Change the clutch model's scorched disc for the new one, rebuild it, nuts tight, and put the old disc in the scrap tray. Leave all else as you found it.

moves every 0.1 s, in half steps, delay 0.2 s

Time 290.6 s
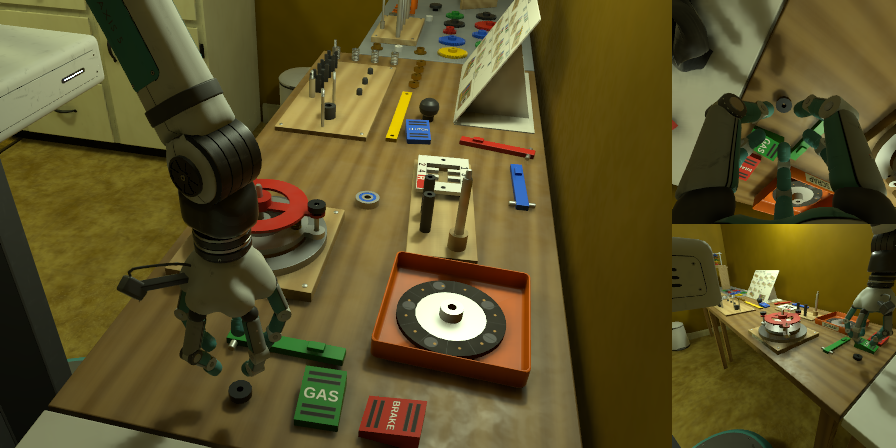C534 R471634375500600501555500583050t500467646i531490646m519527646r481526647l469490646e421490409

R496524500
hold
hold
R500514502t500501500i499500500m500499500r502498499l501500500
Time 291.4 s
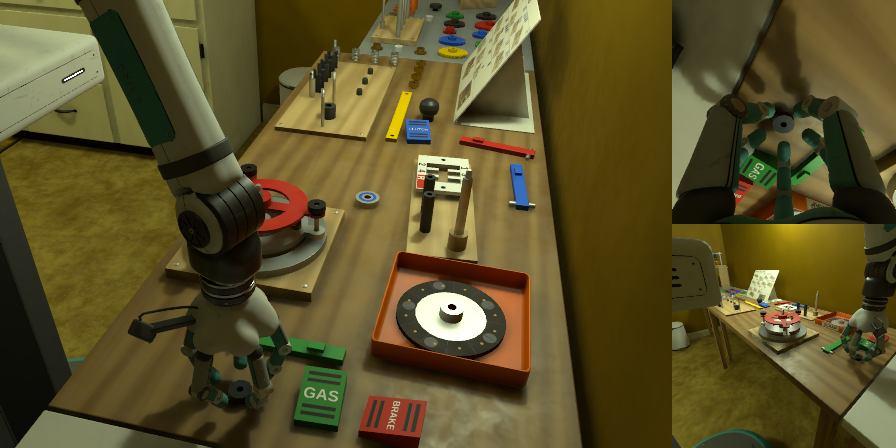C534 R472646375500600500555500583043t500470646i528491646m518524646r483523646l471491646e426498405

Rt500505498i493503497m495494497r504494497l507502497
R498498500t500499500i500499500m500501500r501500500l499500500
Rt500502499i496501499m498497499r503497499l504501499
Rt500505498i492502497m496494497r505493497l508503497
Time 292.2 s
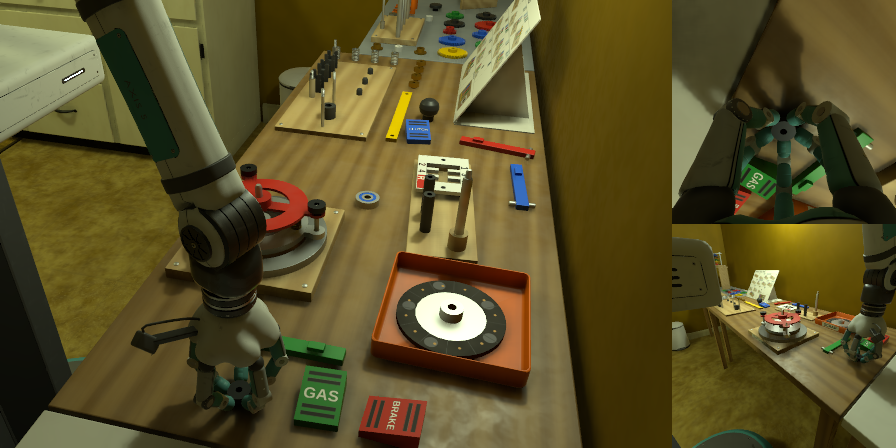C534 R472648375500600500555500583027t500477644i520493644m513517643r488516644l479493644e427499405

Ri503499501r498503501l497499501
Rm500501500
hold
Rt500504500i497501500m498497500r502497500l504501500
Rt500505500i494502500m497496500r503496500
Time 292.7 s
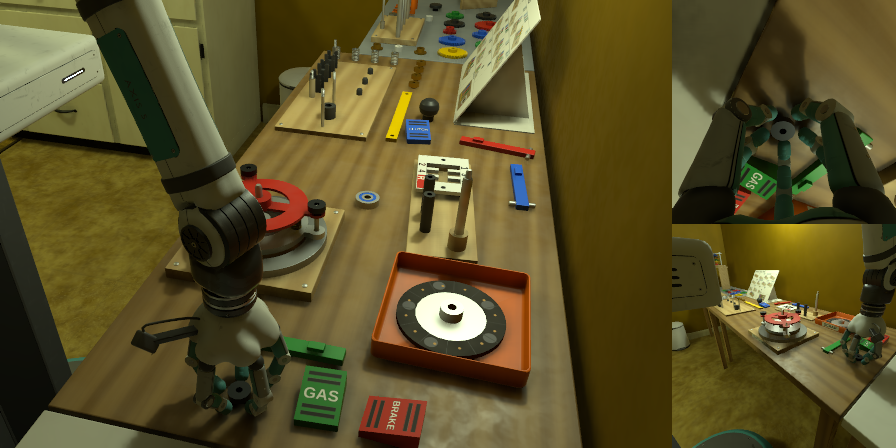C534 R472648375500600500555500583039t500473647i526491646m516522647r484522646l474491646e427499405

Rt500505500i496501500m497496500l505502500
Rt500505500i495501500m497496500r503496500l505502500
Rt500505500i495501500m497496500r503496500l505502500
Rt500502500i498501500m499498500r501498500l502501500
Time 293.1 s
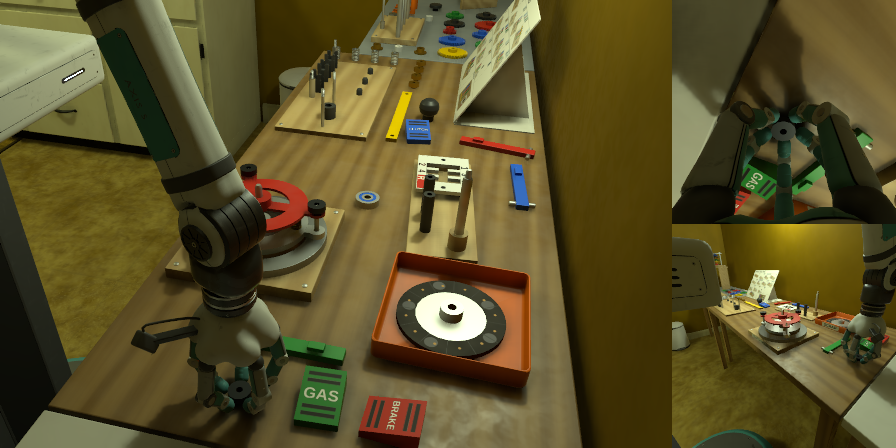C534 R472648375500600500555500583029t500478647i521493647m513518647r487518647l479493647e427499405

Rt500504497i496502497m496494496r503496497l506502496
Rt500508495i490503494m492490493r506491494l511504493
Rt500511494i487504492m490487491r508488492l515505491
Rt500510495r508489493l514505493
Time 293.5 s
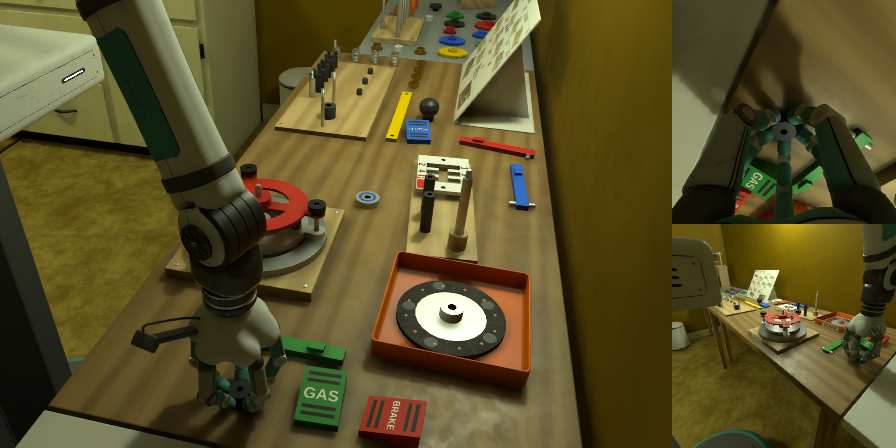C534 R472649375500600500555500583025t500480646i519494646m512517646r488516646l481494646e427499405

R498488500i488504494l513505493
R498472500
R498452500i489503494
R498430500
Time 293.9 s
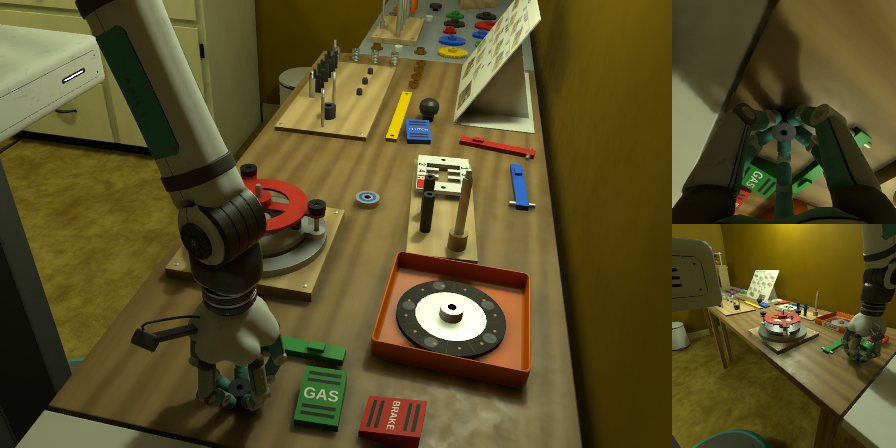C534 R472646375500600500555500583024t500480646i518494645m512517646r489516646l481494646e426497406

R500422500500494500500
R498426502500484500500
R496438508500476500500
R495448516500468500500
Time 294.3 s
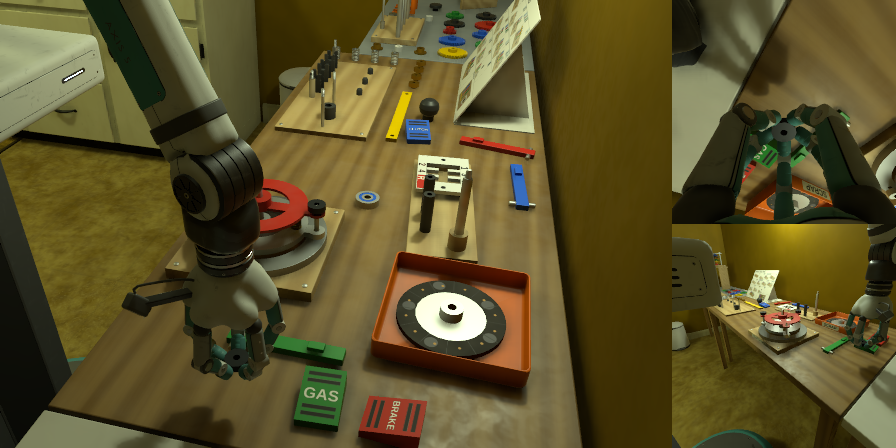C534 R472631375500600500550500586024t500480646i518494645m512517646r489516646l481494646e419487410

R491458525500464500500
R490466531500466500500
R488472537500466500500
R486478541500464500500
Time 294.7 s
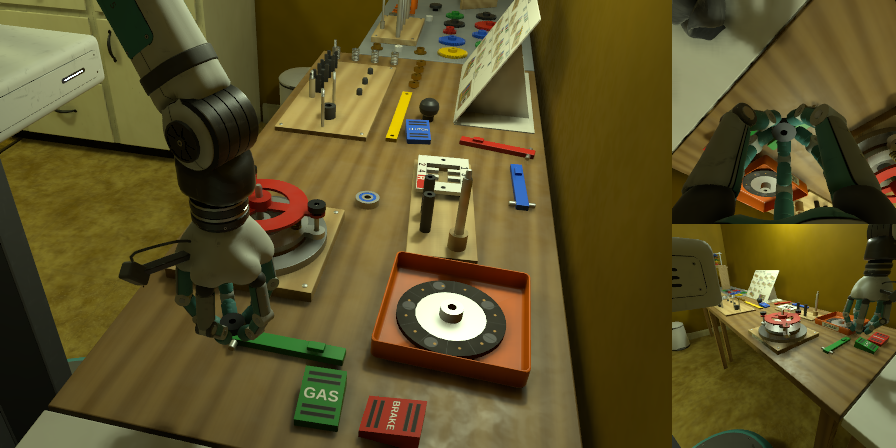C534 R470621380500600500527500596024t500480646i518494645m512517646r489516646l481494646e414480415

R486482545500464500500
R485488551500466500500
R483492555500466500500
R481494557502464500500
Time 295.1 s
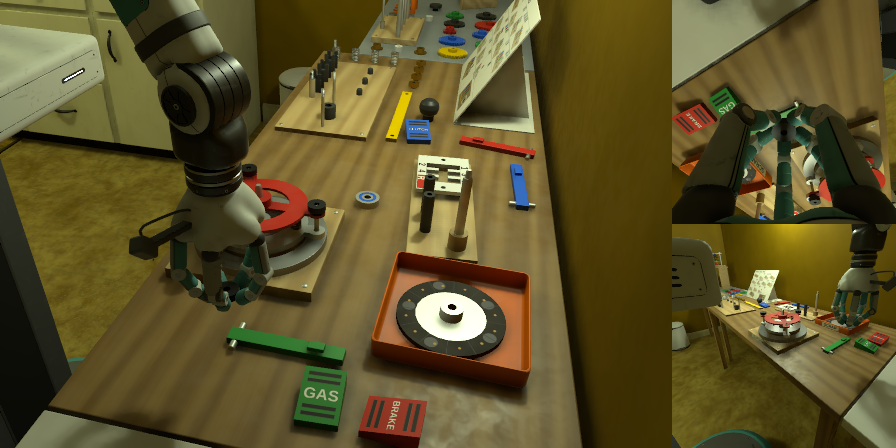C534 R467617392500600500497500600024t500480646i518494645m512517646r489516646l481494646e411476421

R481496559502464500500
R481498561500466500500
R481500561500466500500
R479500561502464500500
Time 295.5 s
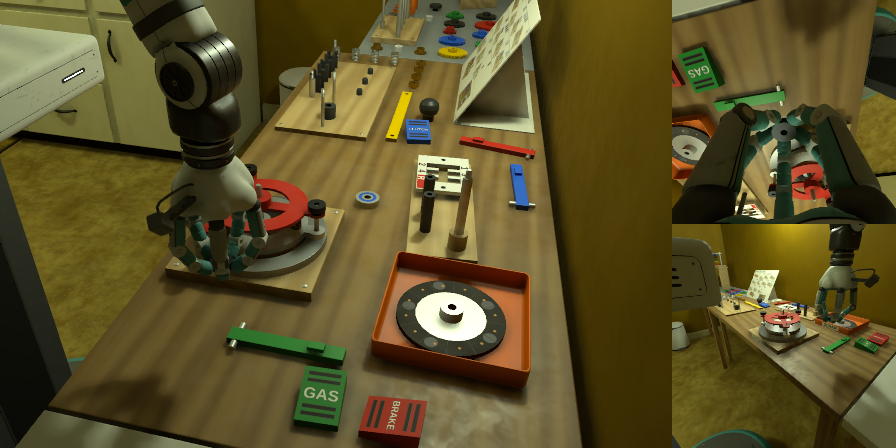C534 R464617403500600500473500596024t500480646i518494645m512517646r489516646l481494646e408472428

R481498561502464500500
R481498561500466500500
R481498559500466500500
R481498559500466500500
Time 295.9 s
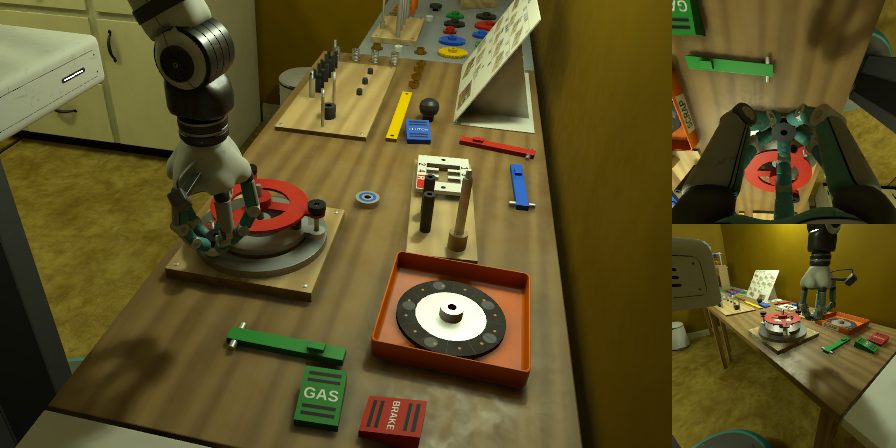C534 R460617417500600500448500585024t500480646i518494645m512517646r489516646l481494646e406469434

R479498561502464500500i489502495r508490494l513506493
R479498561502464500500
R483498555500468500500
R485498547500472500500
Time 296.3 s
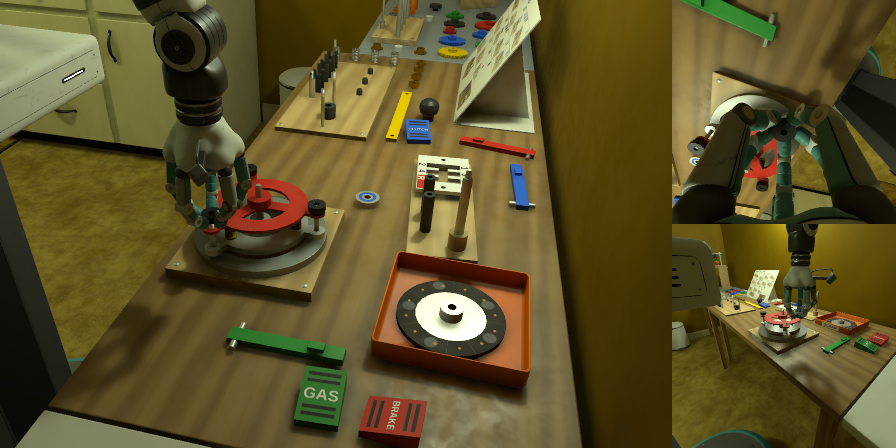C534 R456617431500600500427500568024t500480646i518494646m512516646r489516646l481494646e403467440

R488498531502482500500
R493498512502492500500
hold
hold
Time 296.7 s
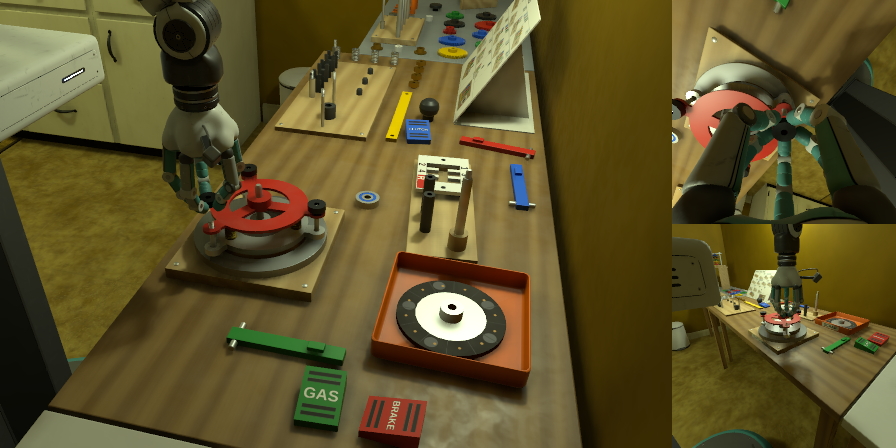C534 R454617438500600500417500556024t500480646i519493646m512516646r489516646l481494646e402467443

hold
hold
hold
R498498496
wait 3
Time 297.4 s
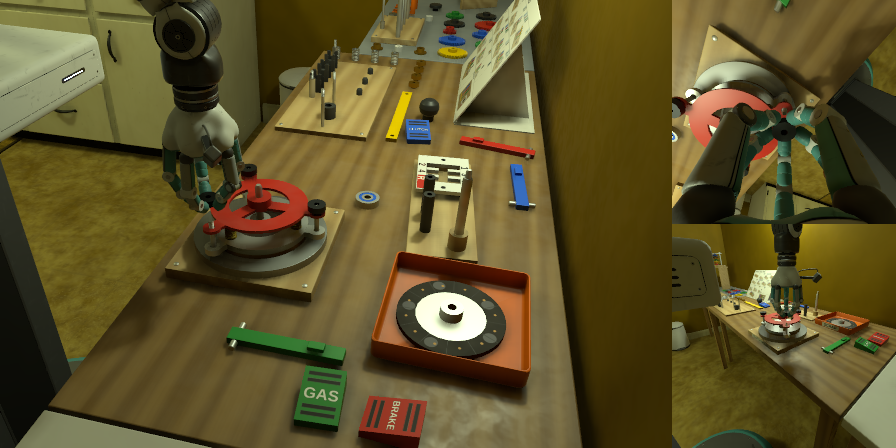C534 R454617438500600500418500557024t500480646i519493646m512516646r489516646l481494646e402467443

R498514498i489504494m490487491r506490494
R498530498
R498532498
R498526498
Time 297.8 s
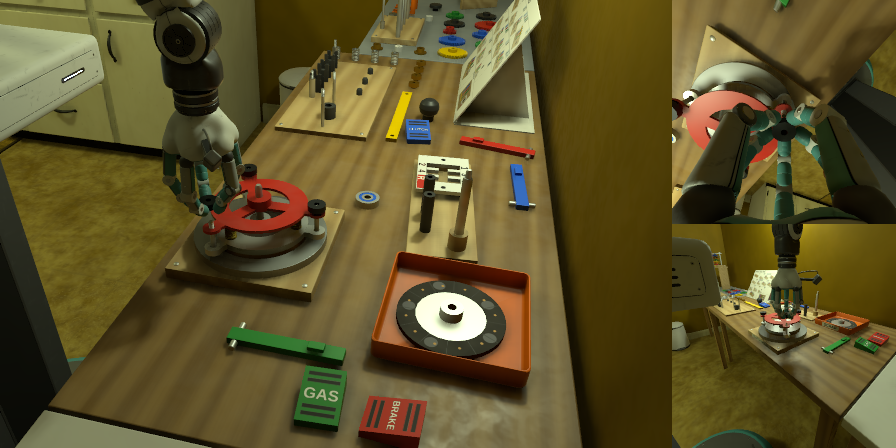C534 R454620438500600500418500557024t500480646i519494645m512516646r489516646l481494646e406468443

R498520498
R496516498
R496508498
hold
